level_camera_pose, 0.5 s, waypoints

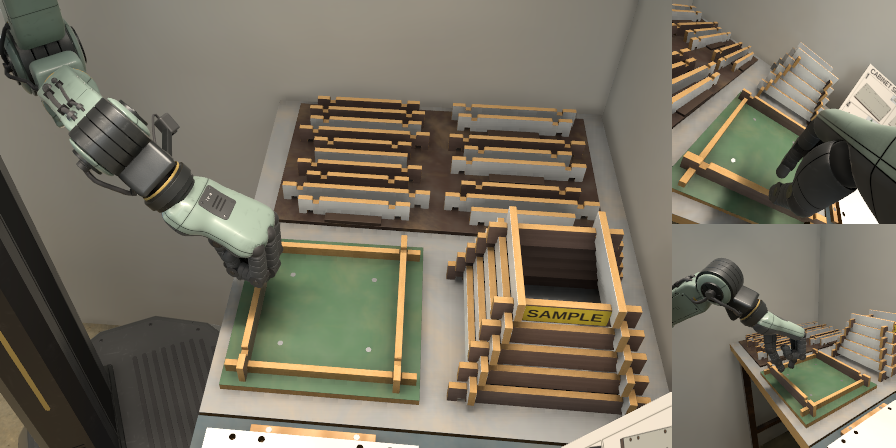R -128 726 602, 6 100 -1, 97 -6 -24, 1, tips 19 41 149, 21 71 150, 8 52 85, -14 49 77. Base. Camera 818, -2 73 69, 100 2 0
R468681401506600499597494476001t500500500i500500500m500500500r500500500 B500500500

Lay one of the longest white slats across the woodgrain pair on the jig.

R468670401506600499597494476002m499500505r500499501
